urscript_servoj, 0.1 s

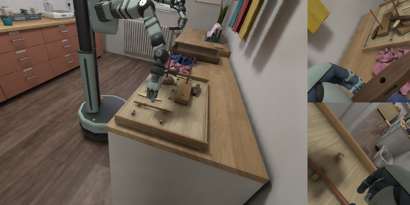R joints 108 32 -50 67 -5 -27 75, 351 -725 860, 1 0 -100, -37 -93 0, 11, tips 14 22 90, 14 57 92, 6 36 62, -8 34 55. L joints 118 3 19 42 -39 -60 -18, 618 24 1073, -17 -9 -98, -44 90 0, 18, tips 12 -23 105, 20 -55 106, 5 -53 105, -9 -36 47. Torso joints 710. Base. Camera 236 -1305 1255, 16 81 -57, 99 -11 12
servoj([1.8792, 0.5591, -0.8774, 1.1711, -0.0922, -0.4796, 1.3024]) # right
rq_move(219) # right
set_thumb([0.014, 0.022, 0.090]) # right
set_index([0.014, 0.057, 0.092]) # right
set_middle([0.006, 0.036, 0.062]) # right
set_ring([-0.008, 0.034, 0.055]) # right
servoj([2.0643, 0.0517, 0.3383, 0.7287, -0.6842, -1.0481, -0.3168]) # left
rq_move(198) # left
set_thumb([0.012, -0.023, 0.105]) # left
set_index([0.020, -0.055, 0.106]) # left
set_middle([0.005, -0.053, 0.105]) # left
set_ring([-0.009, -0.036, 0.047]) # left
set_torso([0.710])
set_base([0.000, 0.000, 0.0000])

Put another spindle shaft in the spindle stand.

servoj([1.8652, 0.5686, -0.8672, 1.1608, -0.0877, -0.4812, 1.3093]) # right
rq_move(221) # right
set_thumb([0.014, 0.023, 0.090]) # right
set_index([0.014, 0.056, 0.092]) # right
servoj([2.0647, 0.0505, 0.3386, 0.7285, -0.6836, -1.0484, -0.3160]) # left
rq_move(244) # left
set_thumb([0.016, -0.053, 0.092]) # left
set_index([0.017, -0.037, 0.100]) # left
set_middle([0.004, -0.040, 0.098]) # left
set_ring([-0.009, -0.037, 0.047]) # left
set_base([0.000, 0.000, 0.0004])
